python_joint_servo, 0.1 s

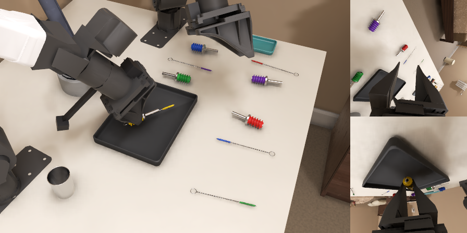R joints 65 -18 146 15 94 5, 188 -52 29, 32 50 -80, -85 53 -1, 19. L joints 43 -17 124 38 95 -93, 344 118 146, 48 -32 -82, 57 -59 56, 42. Camera 509 -430 580, -34 57 -75, 86 50 -1
right.servo_j([1.126, -0.306, 2.548, 0.266, 1.644, 0.081])
right.gripper.move(0.019)
left.servo_j([0.746, -0.297, 2.168, 0.667, 1.663, -1.618])
left.gripper.move(0.042)

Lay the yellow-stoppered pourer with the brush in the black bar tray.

right.servo_j([1.126, -0.292, 2.567, 0.231, 1.644, 0.081])
right.gripper.move(0.009)
